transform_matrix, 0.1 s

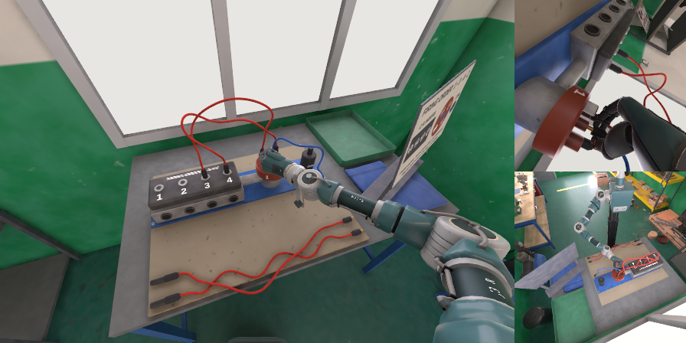R 683 -61 172, 98 -3 -21, 3 100 1, 12, tips 15 33 124, 23 60 126, 6 60 125, -10 43 56, -22 41 51. Base. Camera 132 -4 681, 67 0 -74, -1 -100 0
matrix: -0.207 0.032 0.978 0.683 0.016 0.999 -0.029 -0.061 -0.978 0.009 -0.208 0.172; gripper: 0.012; thumb: 0.015 0.033 0.124; index: 0.023 0.060 0.126; middle: 0.006 0.060 0.125; ring: -0.010 0.043 0.056; little: -0.022 0.041 0.051
base: 0.000 0.000 0.000

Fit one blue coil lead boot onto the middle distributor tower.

matrix: -0.229 0.032 0.973 0.684 0.017 0.999 -0.029 -0.061 -0.973 0.010 -0.230 0.169; gripper: 0.000; thumb: 0.019 0.059 0.113; index: 0.021 0.045 0.120; middle: 0.006 0.049 0.120; ring: -0.010 0.044 0.056; little: -0.021 0.041 0.052
